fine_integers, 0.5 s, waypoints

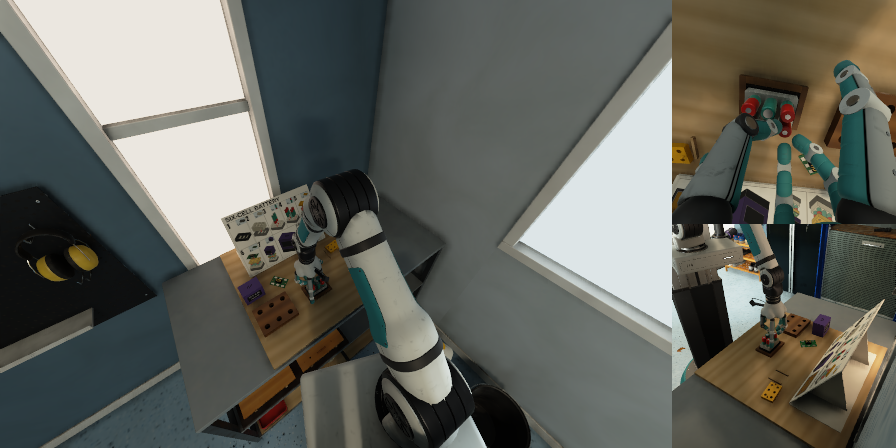R 551 154 900, 1 1 -100, 35 94 1, 20, tips 0 -17 146, 89 -29 145, 11 15 146, -10 15 146, -96 -31 142. Base. Camera 23 169 1739, 69 -17 -70, -23 -97 0
55122,15388,90000,5607,30849,175,1990,0,-1738,14620,8911,-2920,14522,1096,1495,14611,-1021,1475,14621,-9620,-3141,14226,0,0,0

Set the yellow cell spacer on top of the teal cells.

63344,9875,91450,9609,29925,147,5426,0,-3673,14722,11177,-3657,13044,2206,2951,14694,-2111,2966,14704,-11091,-3647,13082,-15,29,1
